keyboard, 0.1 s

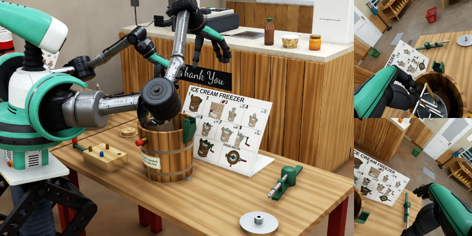R 90 364 1446, 0 100 0, 81 0 59, 96, tips 15 -12 123, 21 106 124, 4 106 125, -13 107 122, -28 104 102. L -70 497 1596, -7 99 -9, -99 -8 -7, 0, tips 15 -38 124, 24 -51 125, 5 -55 125, -10 -43 58, -21 -41 53. Base. Camera 846, -2 36 93, 100 4 0

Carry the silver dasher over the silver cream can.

L> r2 l1
